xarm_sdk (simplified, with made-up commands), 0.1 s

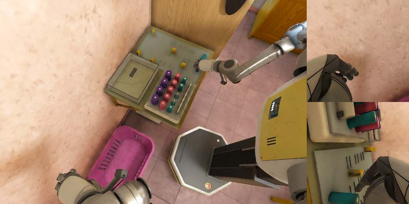R 337 -435 68, 18 -62 -76, 96 28 0, 20, tips 14 25 134, 17 76 135, 7 47 80, -11 43 71. L 579 344 380, 0 0 -100, -100 0 0, 104, tips 9 10 133, 25 -112 135, 6 -113 135, -11 -113 131. Base. Camera 426 245 950, 10 -36 -93, -93 -35 3
right.set_servo_cartesian([337.3, -435.1, 67.9, -179.9, 40.1, 106.5])
right.set_gripper_position(168)
right.move_thumb(14.4, 24.9, 134.0)
right.move_index(16.7, 76.5, 135.3)
right.move_middle(6.9, 46.6, 79.7)
right.move_ring(-10.6, 43.4, 71.4)
left.set_servo_cartesian([579.4, 344.3, 380.2, 179.9, 0.0, -90.0])
left.set_gripper_position(850)
left.move_thumb(8.8, 9.9, 133.1)
left.move_index(24.9, -112.5, 134.8)
left.move_middle(6.5, -112.6, 135.3)
left.move_ring(-11.4, -113.2, 131.3)
base.move(0.0, 0.0, 0.0)

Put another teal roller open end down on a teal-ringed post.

right.set_servo_cartesian([338.2, -435.1, 65.8, -179.9, 40.1, 106.4])
right.set_gripper_position(129)
right.move_thumb(14.8, 28.9, 134.0)
right.move_index(16.2, 73.0, 135.3)
right.move_middle(6.6, 47.0, 79.5)
right.move_ring(-10.6, 43.4, 71.5)
left.set_servo_cartesian([579.4, 344.2, 380.2, 179.9, 0.0, -90.0])
base.move(0.1, 0.1, 0.0)
